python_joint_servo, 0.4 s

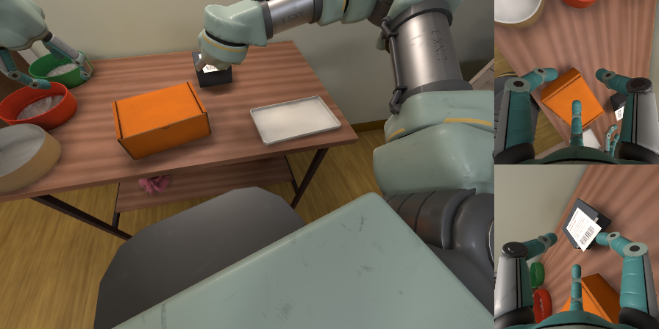R joints 112 37 -111 117 -165 94 71, 630 -194 152, 83 -14 -54, -53 9 -84, 68, tips 0 -42 147, 36 21 147, -36 21 147. L joints 112 28 -90 85 -124 110 20, 603 144 204, 34 0 -94, 94 -2 34, 67, tips 0 41 146, 36 -20 147, -36 -21 146. Torso joints 190. Base. Camera 90 -31 433, 49 -24 -83, -44 -90 0
right.servo_j([1.955, 0.649, -1.935, 2.040, -2.877, 1.632, 1.244])
right.gripper.move(0.068)
right.move_thumb(0.000, -0.042, 0.147)
right.move_index(0.036, 0.021, 0.147)
right.move_middle(-0.036, 0.021, 0.147)
left.servo_j([1.961, 0.490, -1.579, 1.484, -2.159, 1.920, 0.354])
left.gripper.move(0.067)
left.move_thumb(0.000, 0.041, 0.146)
left.move_index(0.036, -0.020, 0.147)
left.move_middle(-0.036, -0.021, 0.146)
torso.move(0.190)
base.move(0.000, 0.000, 0.000)

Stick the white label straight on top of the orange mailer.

right.servo_j([1.961, 0.648, -1.937, 2.038, -2.871, 1.630, 1.243])
right.move_thumb(0.000, -0.041, 0.147)
right.move_middle(-0.036, 0.021, 0.146)
left.servo_j([1.966, 0.490, -1.580, 1.479, -2.156, 1.923, 0.347])
left.move_index(0.036, -0.020, 0.146)
left.move_middle(-0.036, -0.020, 0.147)
torso.move(0.148)
